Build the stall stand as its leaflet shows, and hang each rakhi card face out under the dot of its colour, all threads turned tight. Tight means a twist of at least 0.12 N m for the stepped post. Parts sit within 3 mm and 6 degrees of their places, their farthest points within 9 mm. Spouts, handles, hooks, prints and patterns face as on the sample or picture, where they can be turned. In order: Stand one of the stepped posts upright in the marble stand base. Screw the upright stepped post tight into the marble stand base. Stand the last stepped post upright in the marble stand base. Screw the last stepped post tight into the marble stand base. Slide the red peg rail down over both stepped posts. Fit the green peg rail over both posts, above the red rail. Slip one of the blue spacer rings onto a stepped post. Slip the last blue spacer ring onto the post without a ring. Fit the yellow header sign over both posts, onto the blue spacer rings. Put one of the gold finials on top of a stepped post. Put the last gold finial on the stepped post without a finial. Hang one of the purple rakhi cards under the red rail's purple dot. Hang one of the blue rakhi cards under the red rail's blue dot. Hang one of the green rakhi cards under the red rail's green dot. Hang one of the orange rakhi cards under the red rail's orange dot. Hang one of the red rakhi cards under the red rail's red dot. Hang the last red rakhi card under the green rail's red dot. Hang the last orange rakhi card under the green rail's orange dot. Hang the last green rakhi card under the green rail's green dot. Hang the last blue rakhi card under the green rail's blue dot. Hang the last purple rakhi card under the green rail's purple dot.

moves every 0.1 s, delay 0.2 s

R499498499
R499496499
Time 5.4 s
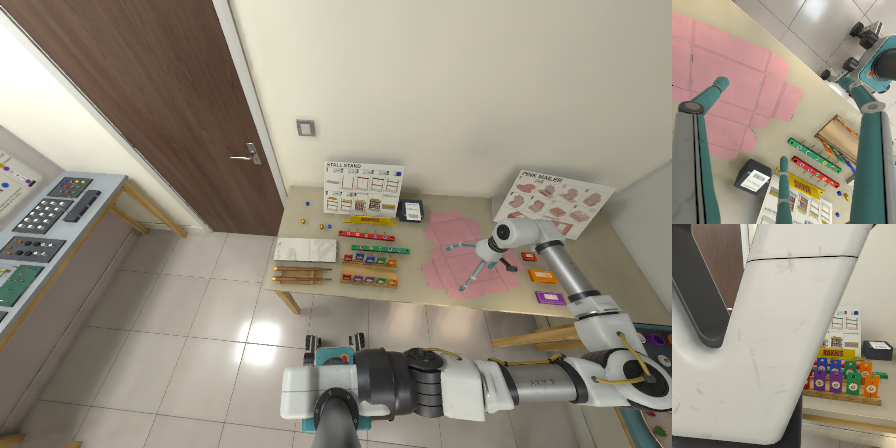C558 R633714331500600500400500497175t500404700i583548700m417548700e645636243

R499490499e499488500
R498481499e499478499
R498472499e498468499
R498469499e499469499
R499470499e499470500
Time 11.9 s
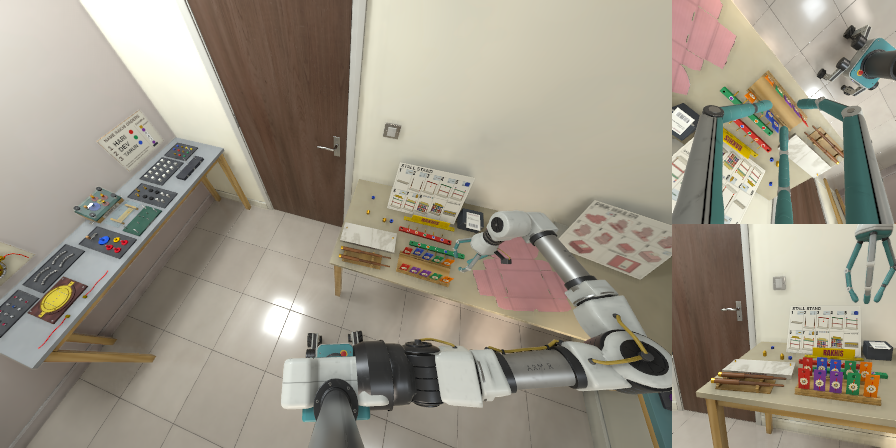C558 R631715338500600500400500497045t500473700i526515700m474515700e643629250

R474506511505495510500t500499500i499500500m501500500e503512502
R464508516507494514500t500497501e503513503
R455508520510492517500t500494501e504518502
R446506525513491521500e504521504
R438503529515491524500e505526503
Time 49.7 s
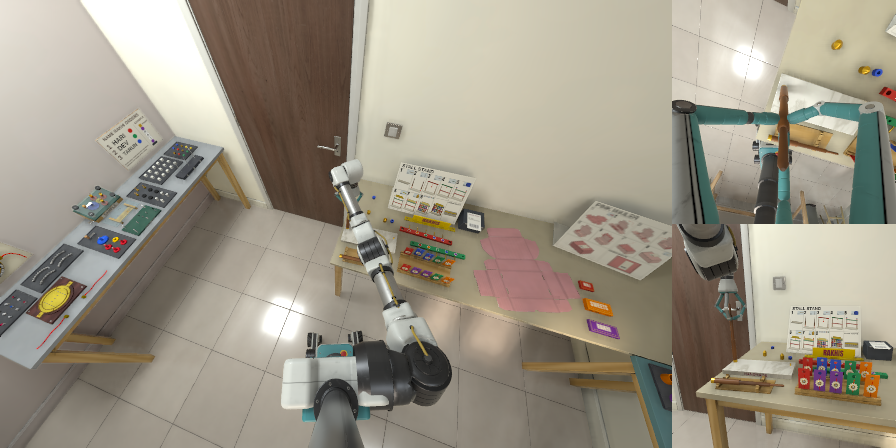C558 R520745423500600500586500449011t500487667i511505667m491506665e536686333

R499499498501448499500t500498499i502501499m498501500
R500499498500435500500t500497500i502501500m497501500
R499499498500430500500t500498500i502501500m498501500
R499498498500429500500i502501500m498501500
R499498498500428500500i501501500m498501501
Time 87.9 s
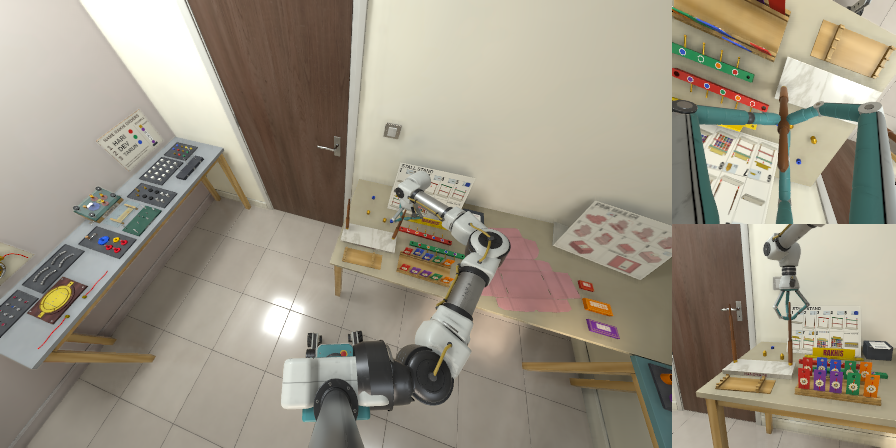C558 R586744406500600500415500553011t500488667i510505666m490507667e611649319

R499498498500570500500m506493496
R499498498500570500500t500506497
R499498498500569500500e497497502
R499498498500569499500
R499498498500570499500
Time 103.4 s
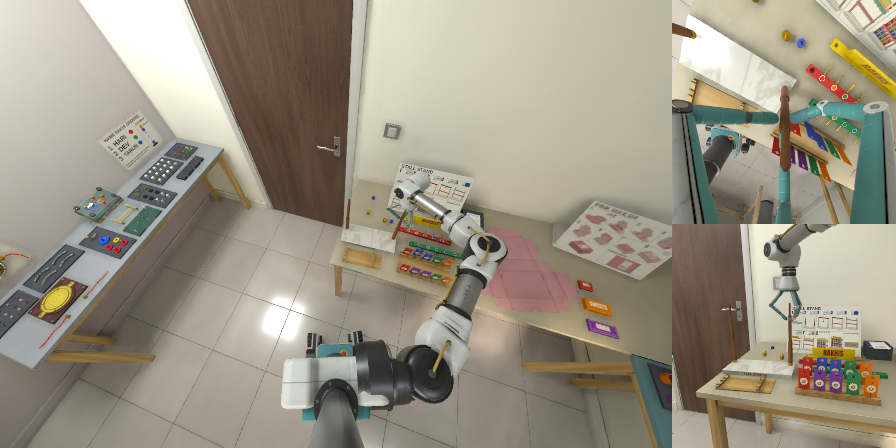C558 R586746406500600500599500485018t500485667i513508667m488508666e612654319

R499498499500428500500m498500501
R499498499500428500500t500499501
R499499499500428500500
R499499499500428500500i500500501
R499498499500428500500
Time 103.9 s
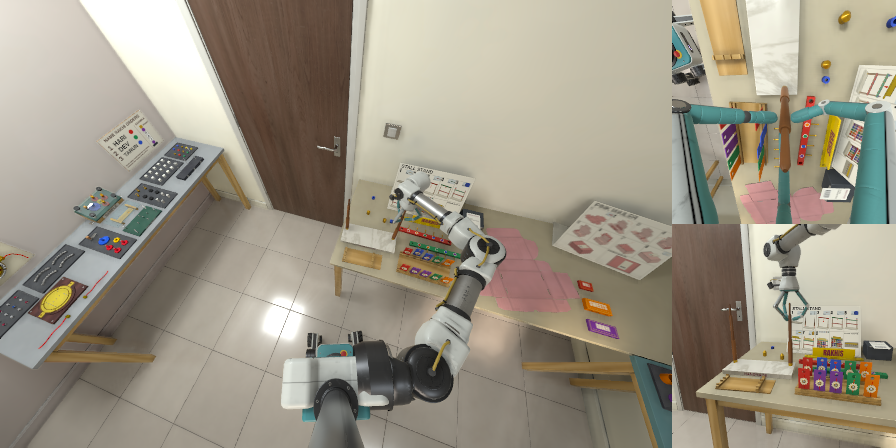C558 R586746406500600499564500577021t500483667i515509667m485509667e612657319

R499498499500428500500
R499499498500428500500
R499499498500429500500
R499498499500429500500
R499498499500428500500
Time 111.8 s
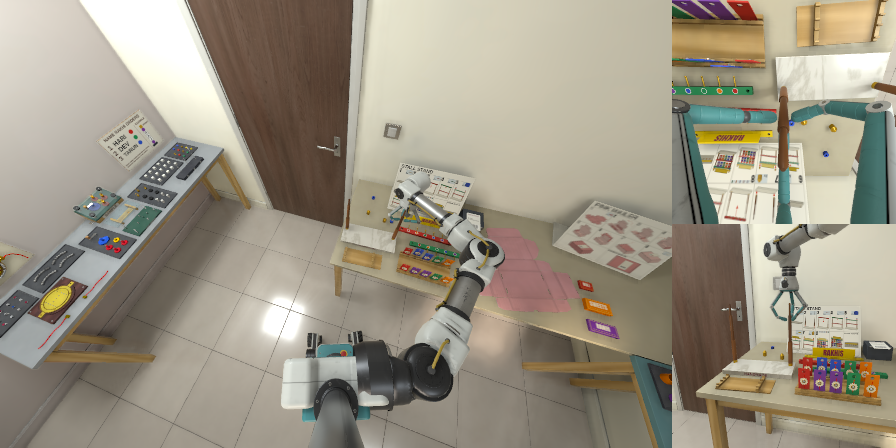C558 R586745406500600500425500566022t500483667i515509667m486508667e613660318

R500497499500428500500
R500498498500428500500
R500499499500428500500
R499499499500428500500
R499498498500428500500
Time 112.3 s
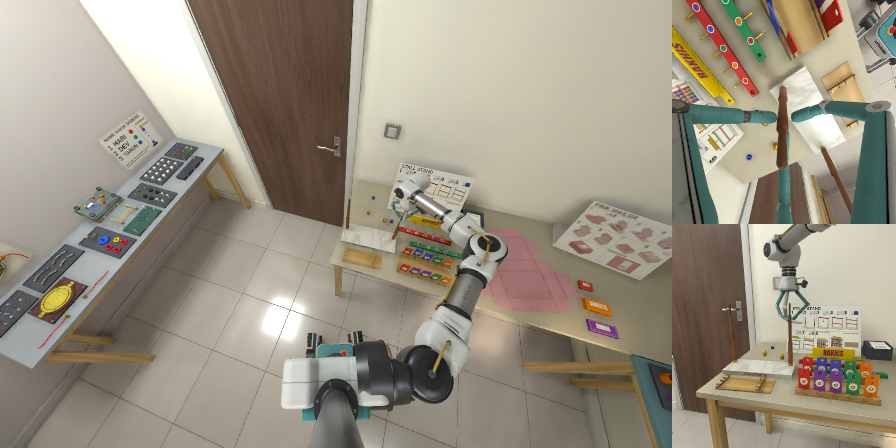C558 R586745406500600500405500470022t500483667i515509667m486508667e612654319

R499498498500429500500
R499498499501429500500
R499499499500428500500e497489503
R499499498500431500500t500502500i498499500m502499500
R499497499500449500500t500504500i496498500m504498500
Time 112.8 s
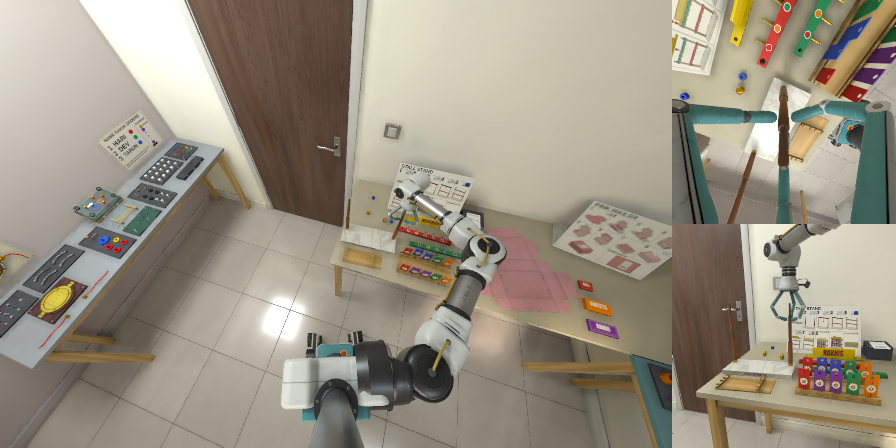C558 R586745406500600500476500403022t500483667i515509667m486508667e612656319

R499498498500470500500i496498500
R499498499t500504500i496498500m503498500
Rt500502499i498499499m502499499
Rt500504497i496497497m504497497
Ri495497496m505497496
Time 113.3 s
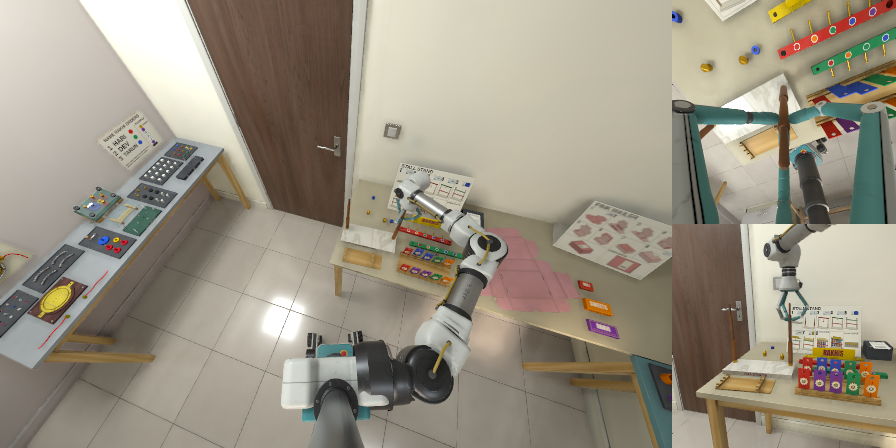C558 R586745406500600499532499405013t500487667i511507668m489506667e611653319

Rt500505498i494496497m506497497
hold
R499498498501511500500t500508496i491494495m509495496e499498502
R499498498500532500500t500513492i485491490m514492491
R499498499500551500500t500514491i484490489m515491490
R499498499500562500500i483491489
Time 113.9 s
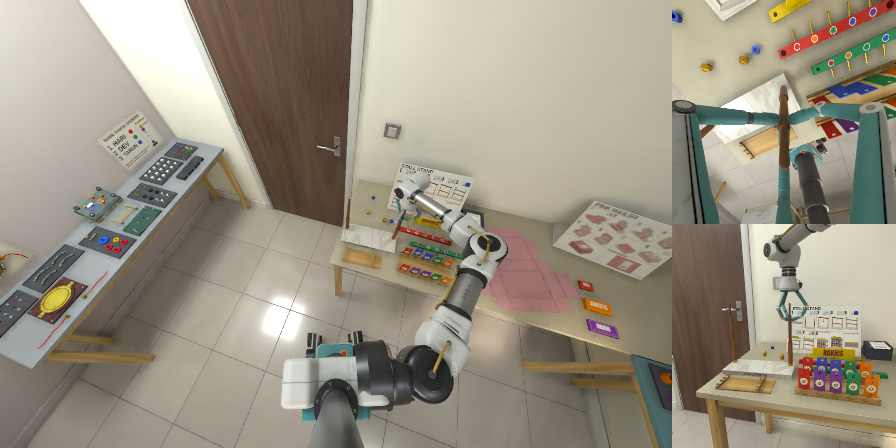C558 R586745406500600500530499404011t500488666i511506667m491506666e611653319

R499498498500566500500t500513492
R499498498501567500500i481491488m516489489
R499498498500567499500t500516490i479489486m518488487
R499498498500567499500t500518488i477488484m520487485
R499498498500568499500i476488483m521486484
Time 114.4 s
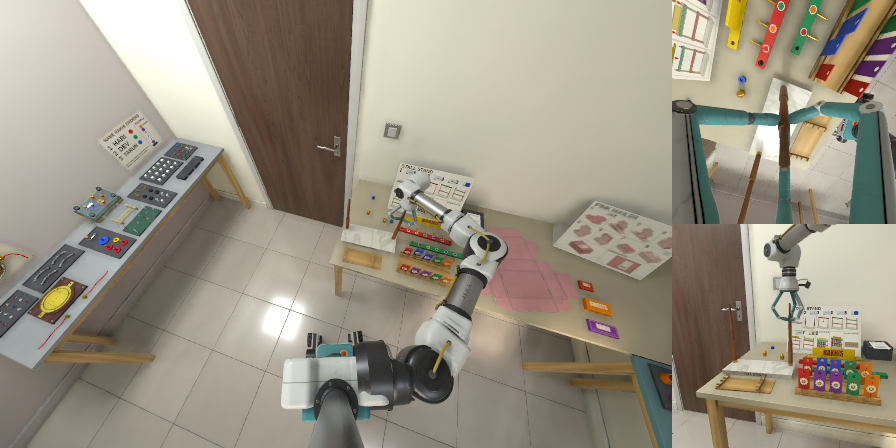C558 R586746406500600499450499413010t500489666i511505666m492506666e612653319

R499498498501568500500
R499498497501568500500
R499498497500567500500
R499498497500567499500
R498498497500567499500
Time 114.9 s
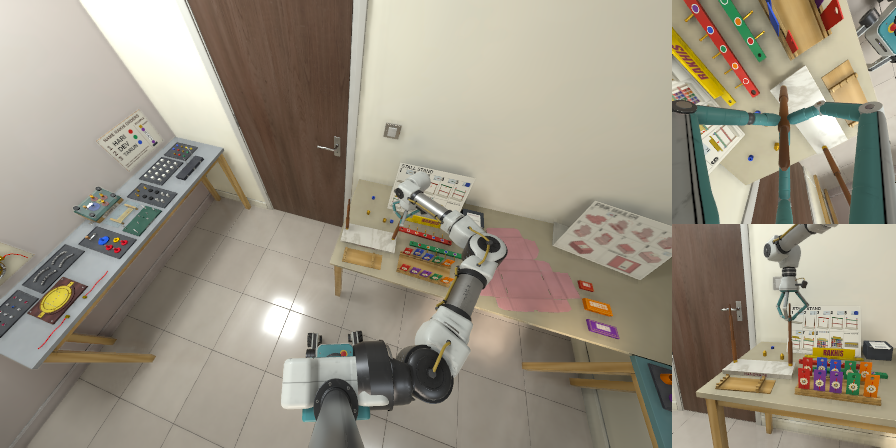C558 R586746406500600500400500491010t500489666i511505666m491506666e612654318

R498498497500568499500
R498498497500568500500
R498498497500568500500
R498498497500567499500
R498498497500567499500
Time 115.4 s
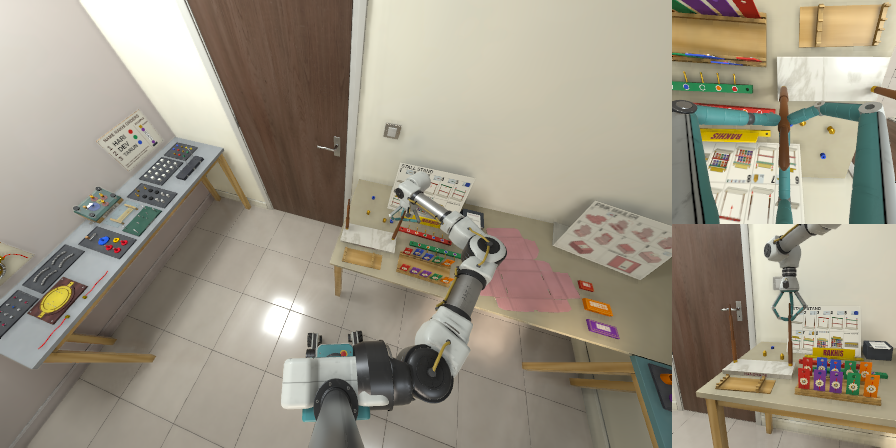C558 R586746406500600499436500577010t500489665i511506666m491506666e612656318

R497498497500567499500
R497498497500562499500
R497498498500552500500
R497498498500543500500
R497498498500537500500i475489483
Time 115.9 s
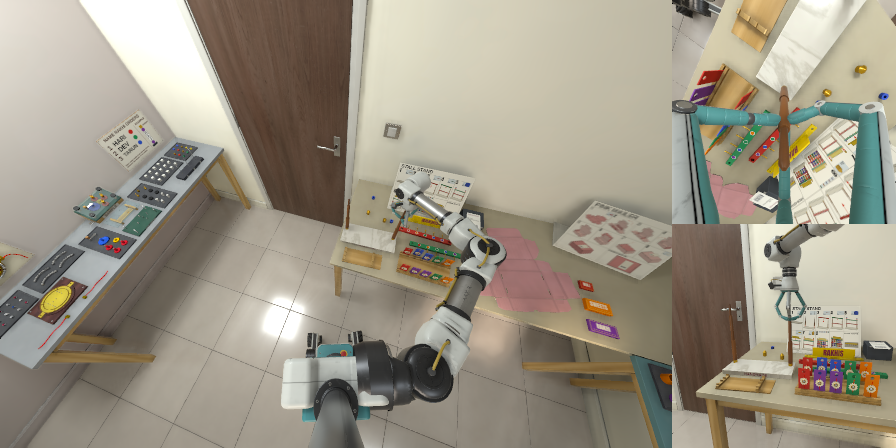C558 R586746406500600500526500597010t500489665i511506666m491506666e612657318

R497498498500535500500
R497498498500535500500
R497498498500535500500
R497498498500535500500
R497497498500535500500
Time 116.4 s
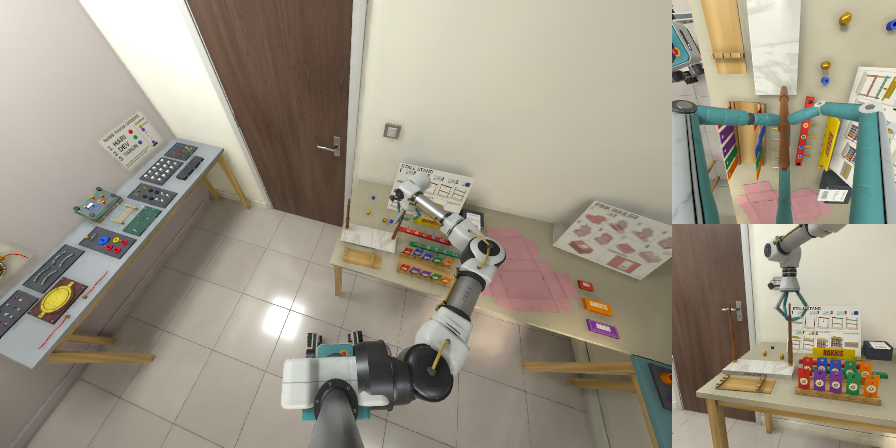C558 R586746406500600500574500567010t500489665i511506666m491506666e612658318

R497497499500534500500
R498497499500534500500
R498497499500535500500
R498497499500535500500t500517489m520483484
R498497499500535500500
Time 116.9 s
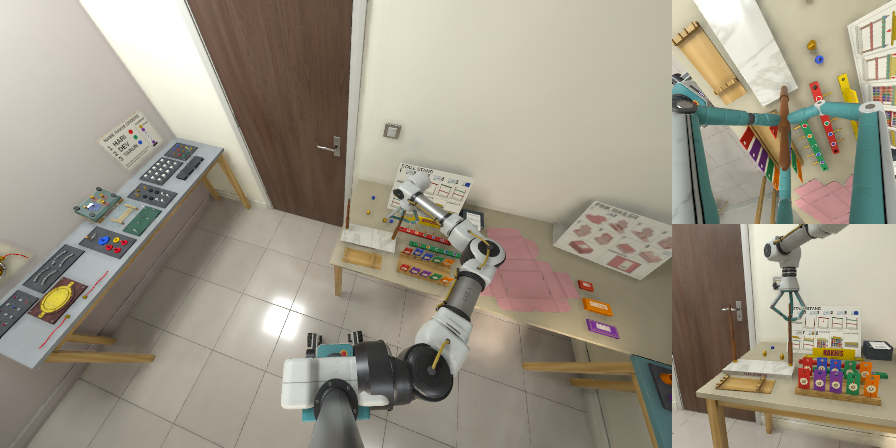C558 R586746406500600500597500524010t500490665i512505666m492507666e612659318

R498497499500531500500i473492483m519483485
R498498499499524500500
R498498499500518500500i472493482m518481484
R498498499500514500500
R498498499500512500500i471494481m517479484
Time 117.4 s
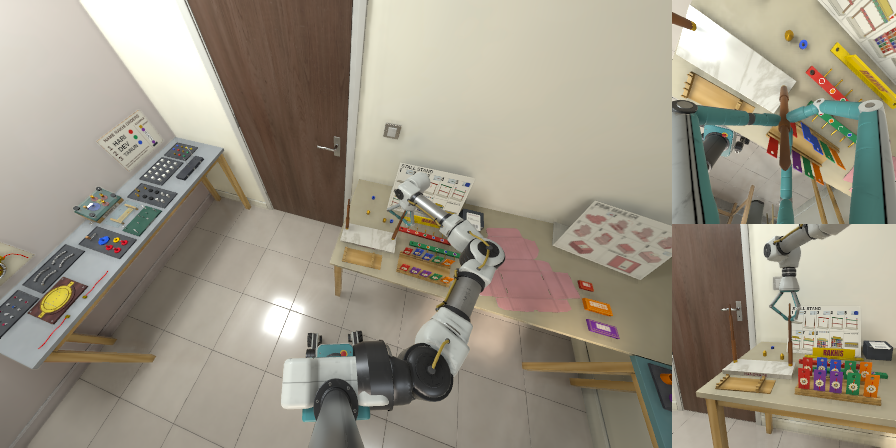C558 R586746406500600500598500479010t500490665i513503666m494509666e612660318

R499498499500500500500
Ri470495481
hold
hold
Ri470496481m517478484
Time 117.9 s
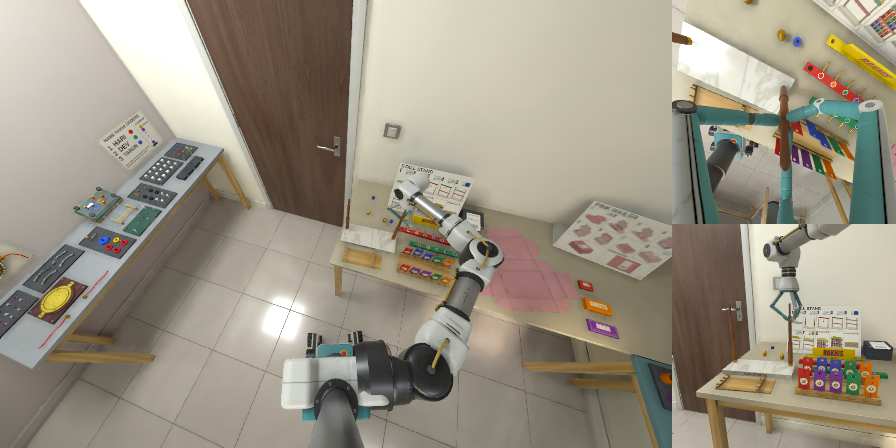C558 R586746406501600500595499470010t500490665i512503666m493509666e612660318

Rt500513491i474496485m515482487
Rt500510497i479499490m511483492
Rt500489519i496503514m496491515
Rt500453535i532523534m462518535
Rt500424531i565541532m432536532
Rt500430513i562535517m440538516
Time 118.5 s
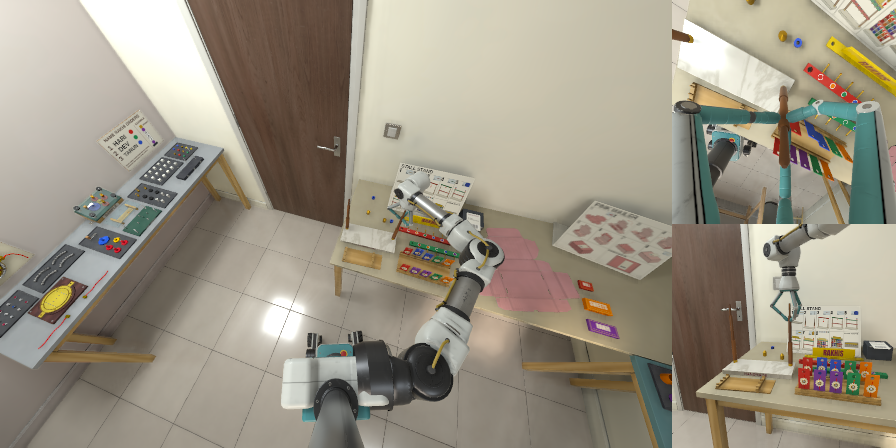C558 R586745406501600500596499471014t500484677i510506675m489505676e612660318

R499499498i535519501
Rt500487498i516508497m484510497
hold
Rt500499500
R499493499
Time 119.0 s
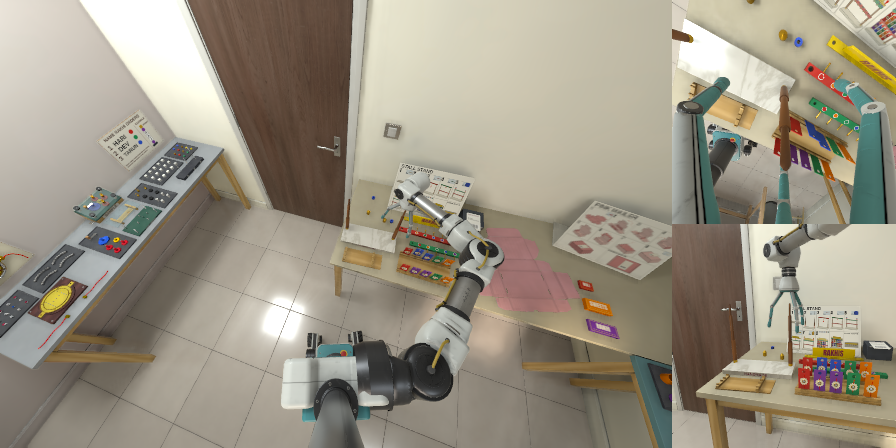C558 R586746406501600500596499471175t500404700i580546700m419547700e612661318

R499485498
R499472499
R499461498
R499449498
R498440499
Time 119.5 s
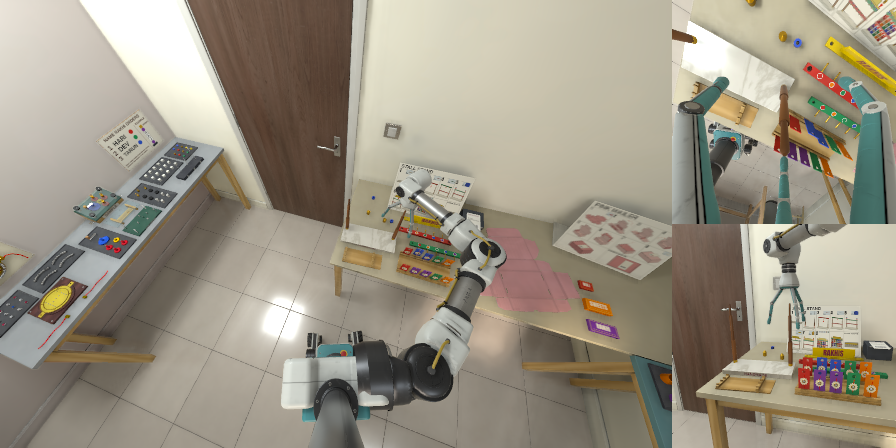C558 R586741406501600500596499471175t500404700i583548700m416549700e613659318

R499439499
R499442499e497475501
R499453498e496479503
R499464498e496484503
R498478498e497490501
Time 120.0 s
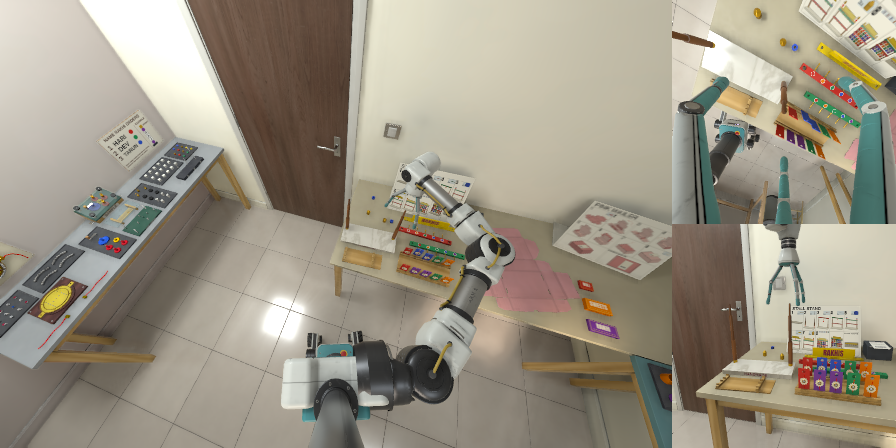C558 R586718406500600500596500471175t500404700i583548700m416549700e613651317

Re498497501
R499495499
hold
hold
hold
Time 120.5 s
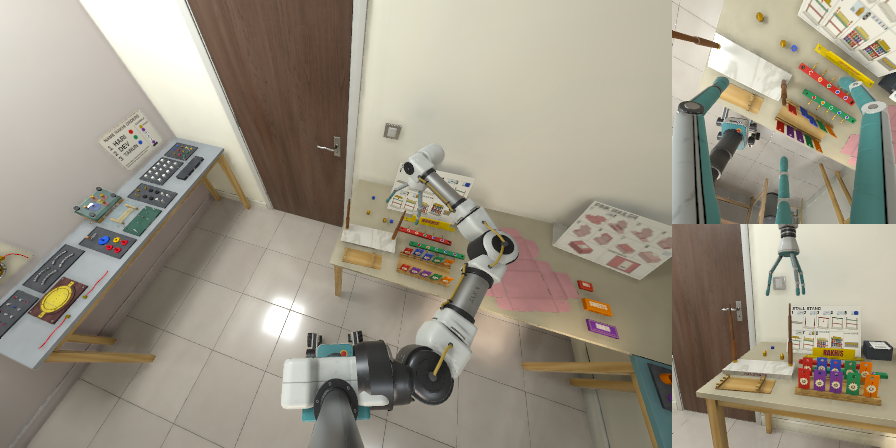C558 R586711406500600500596500471175t500404700i583548700m416549700e613646318

hold
hold
hold
R499499499
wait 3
B501499501
B506494508
B516485521
B527476535
B535468547
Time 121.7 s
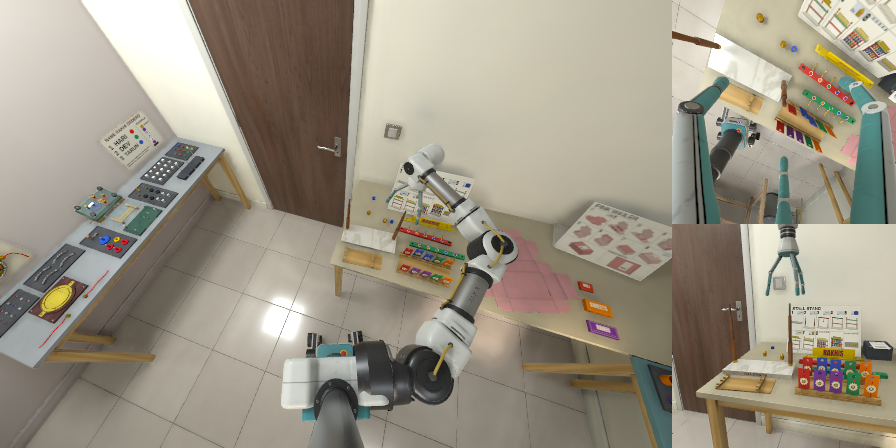C558 R587711406501600500596499471175t500404700i583548700m416549700e614647319

B542463555
B546460559
B547460559
B544463557
B538468550
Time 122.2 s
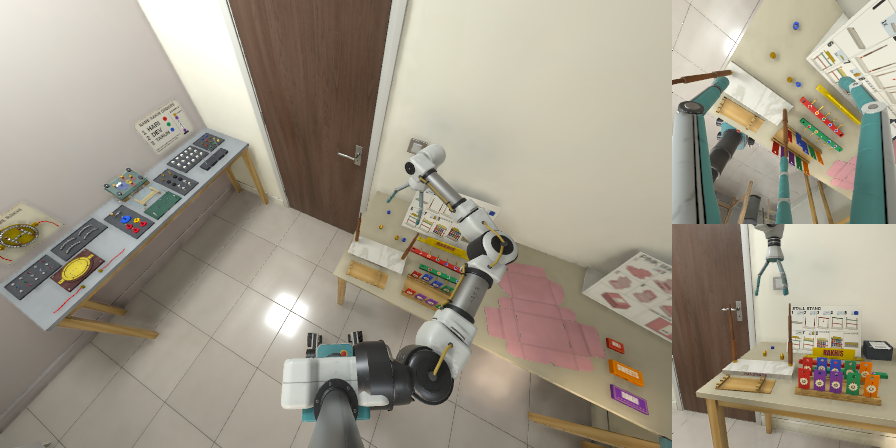C558 R588711407500600500596500471175t500404700i583548700m416549700e614647318

B530474540
B521482527
B510492513
hold
hold
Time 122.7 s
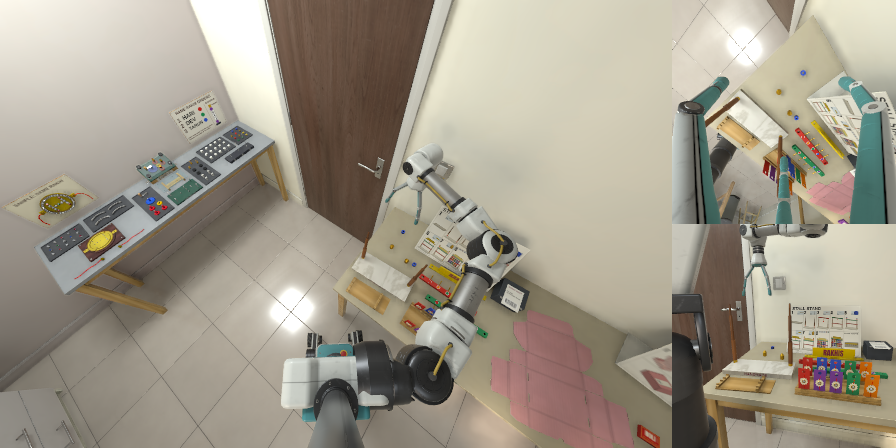C558 R584712405500600500596499471175t500404700i583548700m416549700e610646317

hold
hold
hold
hold
R501499498
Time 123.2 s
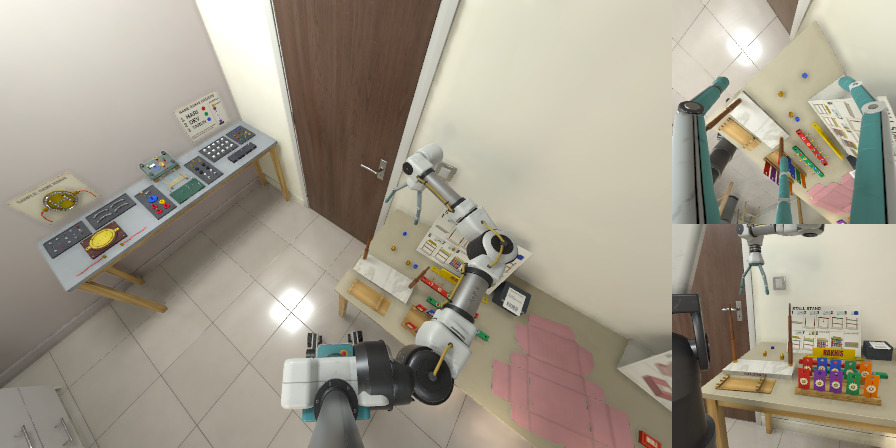C558 R586711406501600500596499471175t500404700i583548700m416549700e613647318

hold
hold
hold
R503496493500499500500t500504500i496498500m504497500
R508495487500498500500t500510500i491495500m509495500
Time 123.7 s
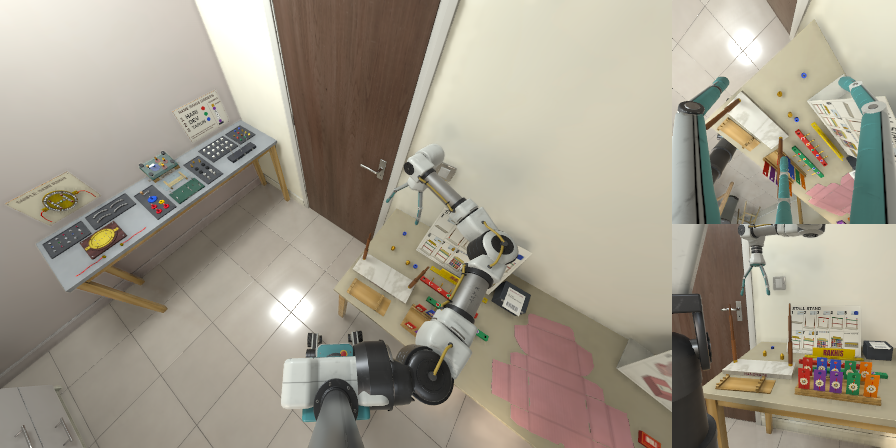C558 R586711406500600500596500471175t500404700i583548700m416549700e613647318

R516501477500494500500t500512500i490494500m510494500
R522510467500490500500t500511500i490495500m509495500
R529521459500486500500t500511500i490495500m509495500
R533528454500484500500t500511500i490495500m509495500
R534534452500482500500t500511500i491494500m509495500
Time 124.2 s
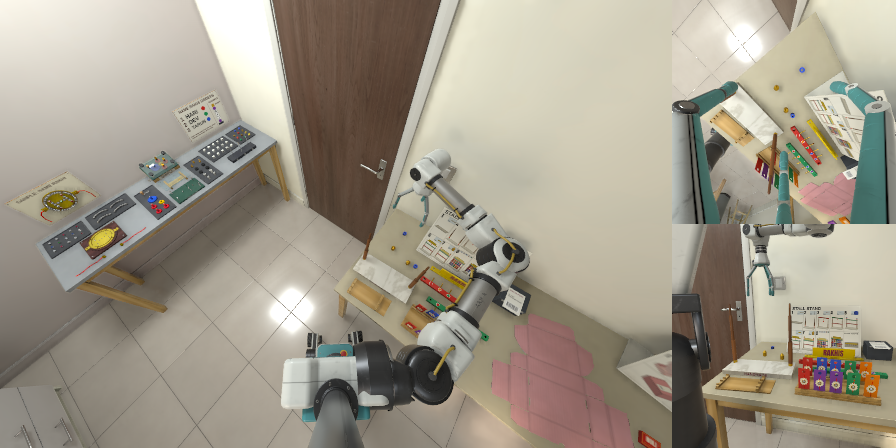C558 R592713399501600500598499478151t500418700i570541700m428541700e619648312

R534536452500481500500t500511500i491494500m509495500
R534538452500481500500t500511500i491494500m509495500
R533538452499481500500t500511500i490494500m509495500e527509452
R533539453499481500500t500511500i490495500m509495500
R533539453499481500500t500511500i490494500m509494500
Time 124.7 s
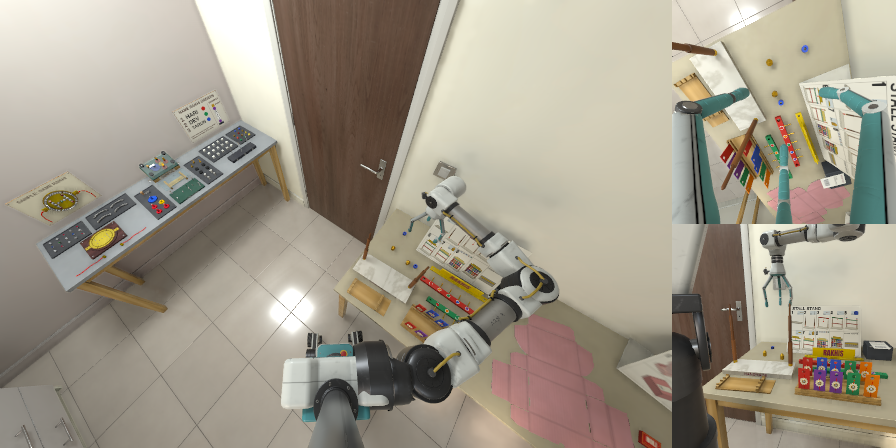C558 R606728380501600501600499504116t500437700i556532700m443533700e633654294

R533540454500481500500t500511500i490494500m509494500
R533541454500481500500t500512500i490494500m510494500
R532541454500481500500t500512500i490494500m510495500
R532542454500481500500t500512500i489494500m510494500
R532542455500481500500t500512500i489494500m511494500
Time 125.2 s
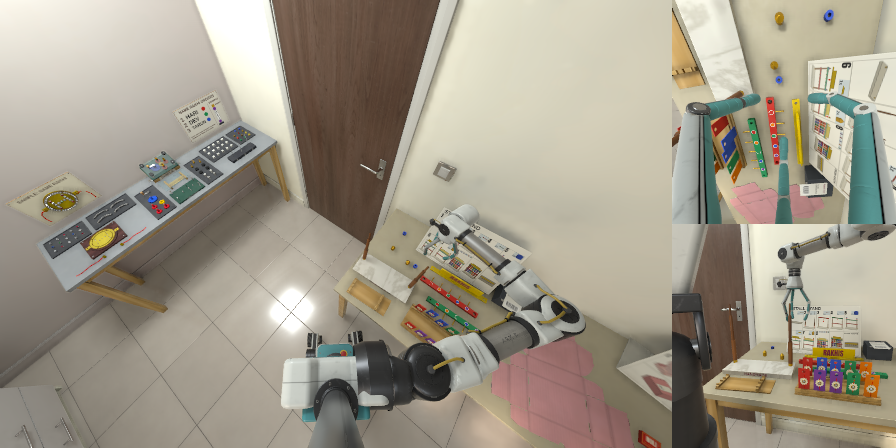C558 R620745361500600500595499531081t500455700i540523700m457524700e642657274

R532543455500481500500t500505500i495497500m511494500
R531543456500481500500t500504500i495497500m505497500
R531544457500481500500i499499500
R530545457500481500500t500507498i493496498m505497498
R530545459500481500500t500501500i499500500m502499500
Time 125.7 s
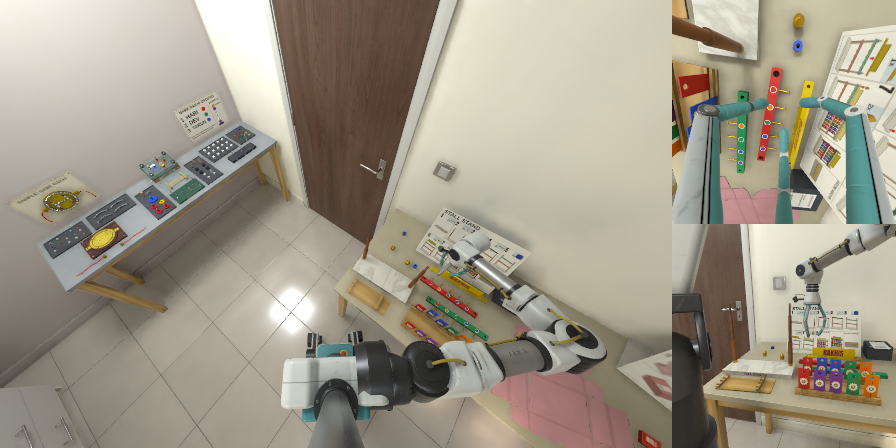C558 R634763343500600500583500556054t500467700i529516700m471517700e645658259

R526543463500483500500m502499500
R522539469500486500500t500497501
R515532478500490500500
R509524485
R504514492500497499500
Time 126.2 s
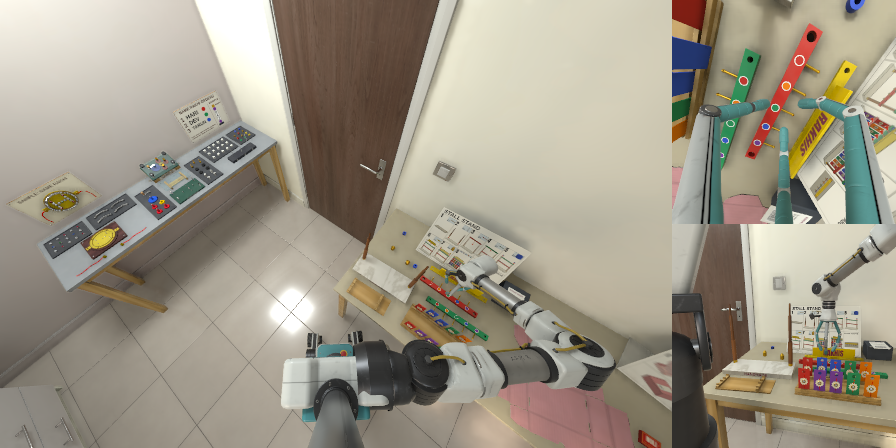C558 R645782329499600500567500574050t500469700i527516700m473516700e646658251

hold
hold
hold
hold
R499504500
R500510500
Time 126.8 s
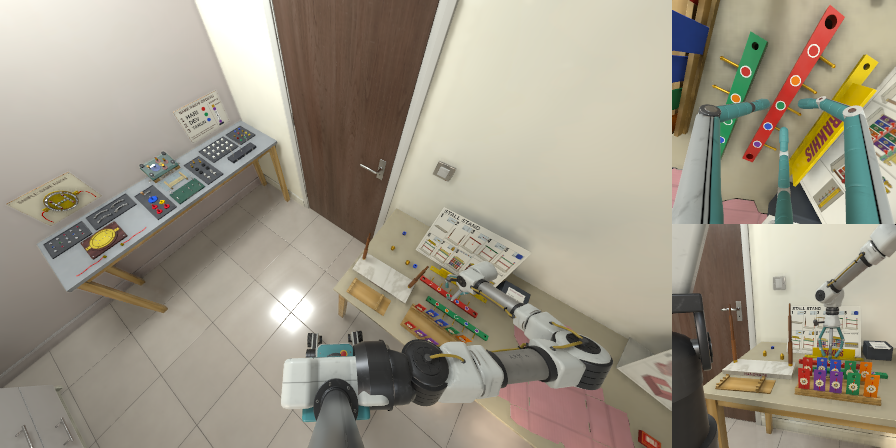C558 R647787326500600500564500577050t500469700i527516700m473516700e646658252

R500515500501500500500
R500517500
R499516499
R499514498
R499509499
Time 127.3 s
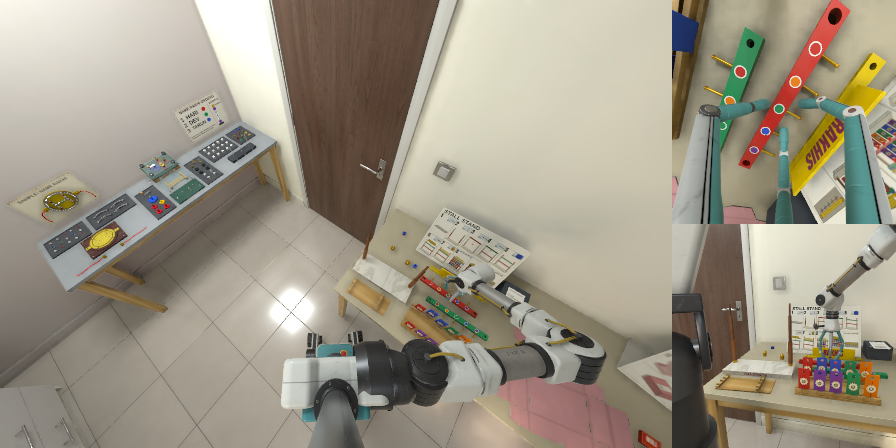C558 R647792326500600500564500577050t500469700i527516700m473516700e646660254

hold
hold
Rt500503500i497498500m503499500
Rt500505500i495497500m505497500
Rt500505500
Rt500505500i495497500m504497500
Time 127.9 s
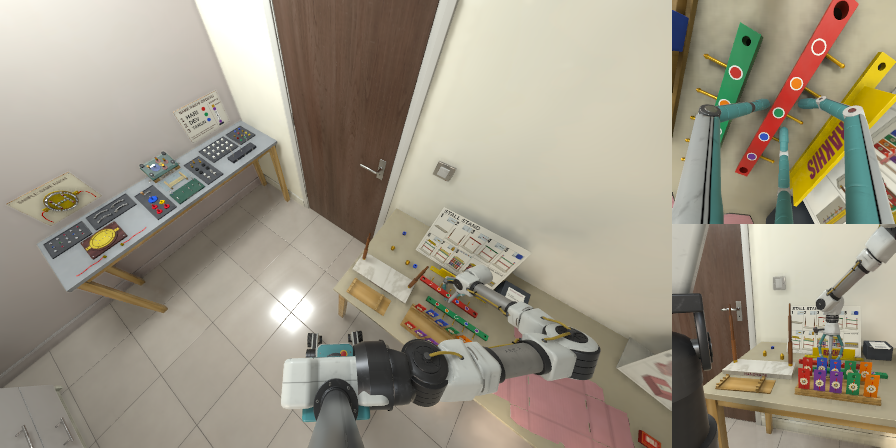C558 R648796326500600501564500577049t500469700i527516700m473515700e645661256

Rt500501500i495497500m504497500
Rt500499500i495497500m505497500
Ri495497500m505497500
Ri495497500m505497500
Ri495497500m505497500
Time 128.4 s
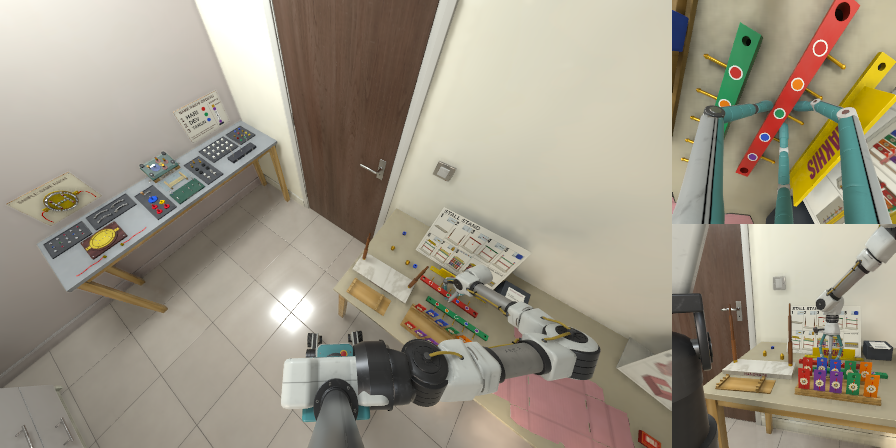C558 R648796326500600501564500577035t500473700i519511700m480511700e645661256

Ri495497500m505497500
Ri495496500m500500499
Ri495496499
Ri494496499
Ri494495499m499500500
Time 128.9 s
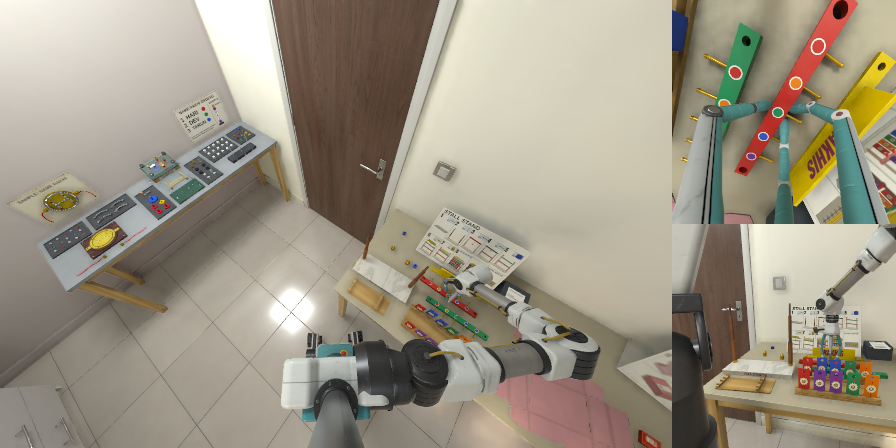C558 R648796326500600501564500577027t500472700i513508700m486509700e645661256

hold
Ri494495499
Ri494495499m499500500
Ri494495499
Rt500509498i491493496m508496498
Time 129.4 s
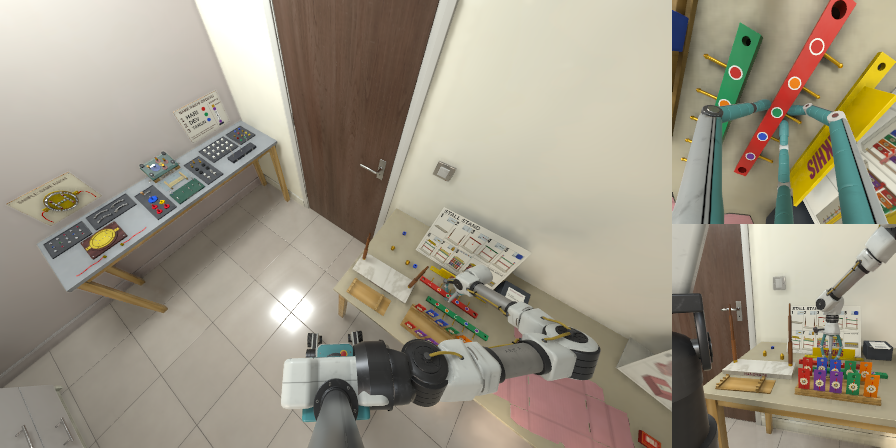C558 R648796326500600501564500577026t500471700i508507701m484509699e645661256

Rt500516496i483488491m517490494
Rt500523493i476484486m524487490
Ri479482487m518489492
Rt500522493m518489492
Rt500521494i481481488
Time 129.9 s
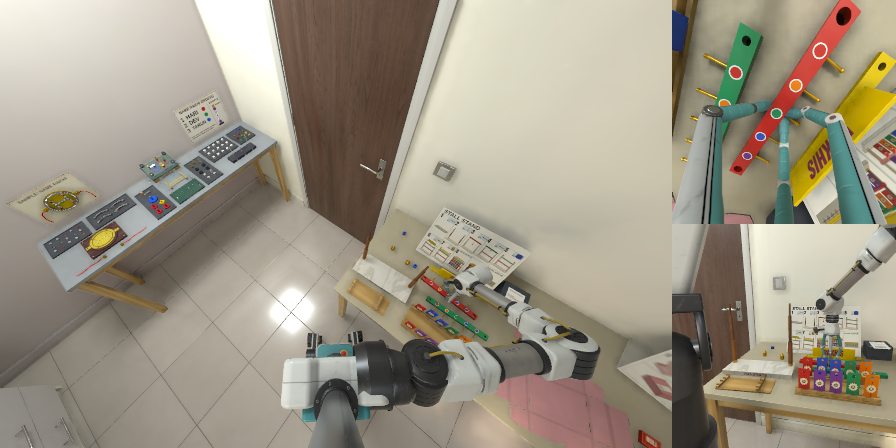C558 R647796326500600501564500577018t500473699i502506699m490506697e645661256

Ri481480488m518488492
hold
hold
R499489499500499500500
R499479499500497500500i482479488
R498467499500492500500
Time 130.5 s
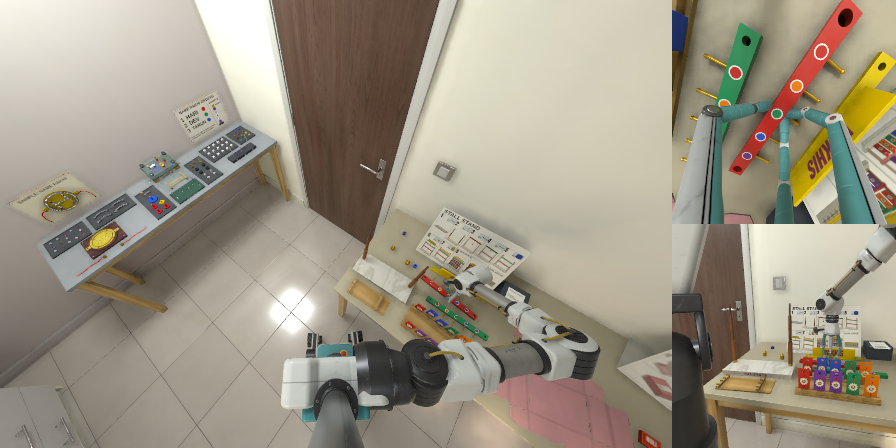C558 R647796326500600501564500577017t500473699i502507699m490506697e645661256

R497460499500486500500
R496458500500480500500
R495459500500477500500
R494461500500475500500i483478488m517488492
R493461501500474500500
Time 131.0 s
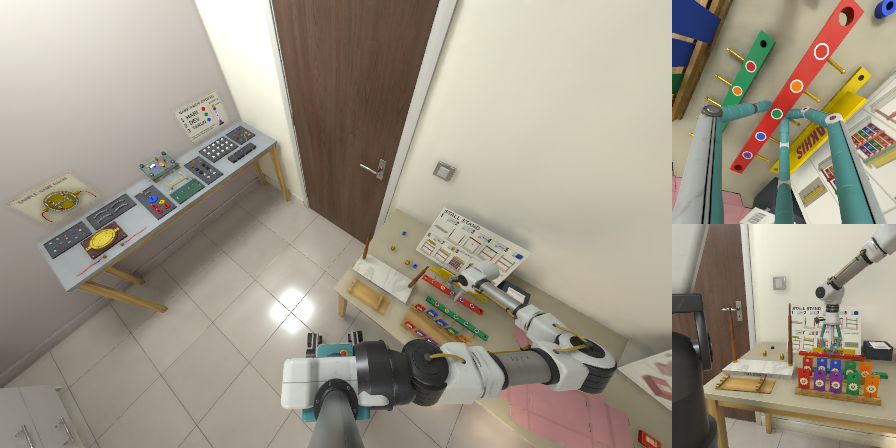C558 R647783326500600501550499587017t500473699i502507699m491506697e646657250

R492462501499474500500
R490463502499475500500
R489463503500475500500i483477489
R488464503500475500500
R487464503500475500500
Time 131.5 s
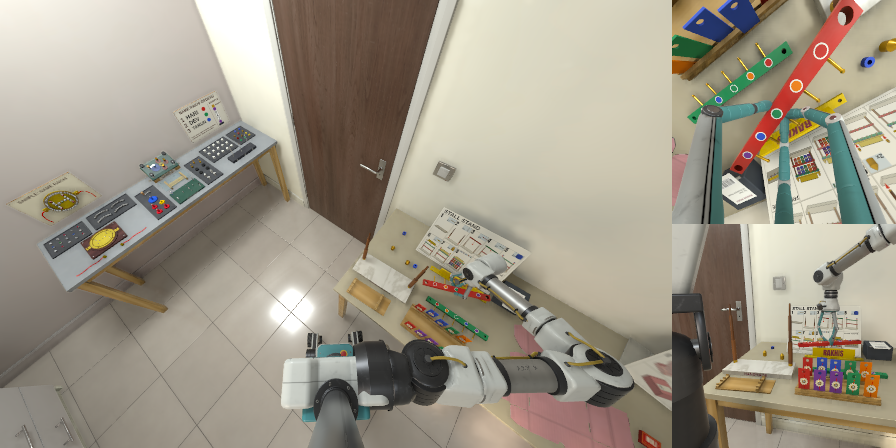C558 R644767327500600500516500599017t500473699i502506699m491506697e646654244

R486465503500475500500
R485465504500474500500
R484466504500474500500i484477488m515488493
R483466504500475500500
R482466505500475500500
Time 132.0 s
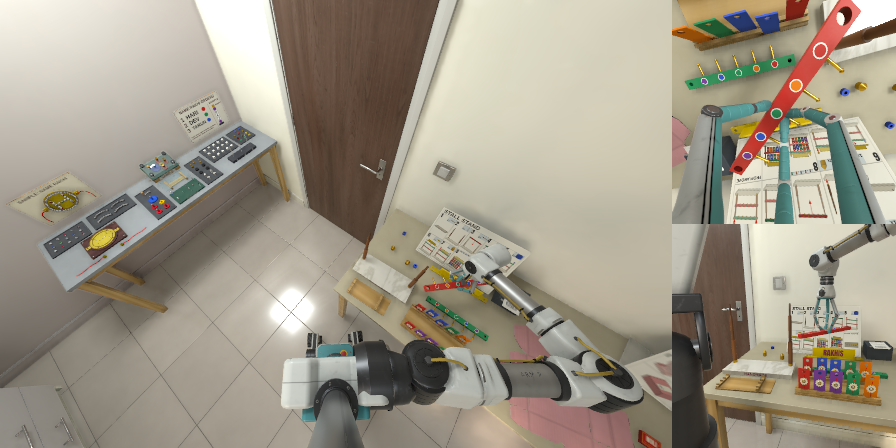C558 R639753329500600501479499598017t500473699i502506699m491506697e646652241

R481467506500475500500
R480468506499474500500
R479469506499475500500
R478469506500475500500i484476489m514489494
R476470507500475500500
